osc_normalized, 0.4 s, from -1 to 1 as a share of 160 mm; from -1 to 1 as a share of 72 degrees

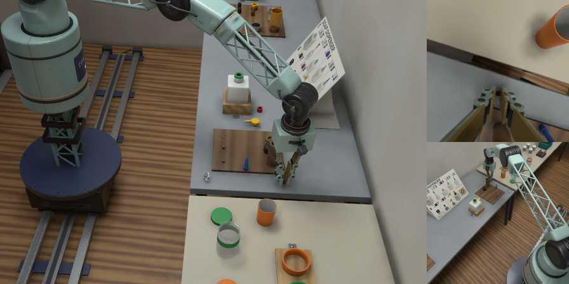R 954 -530 765, 0 0 -100, -98 -17 0, 12. Camera 703 -1637 1946, 0 73 -68, 100 4 4

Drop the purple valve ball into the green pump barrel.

[-0.011, 0.022, 0.305, 0.000, 0.000, 0.000, 0.90]
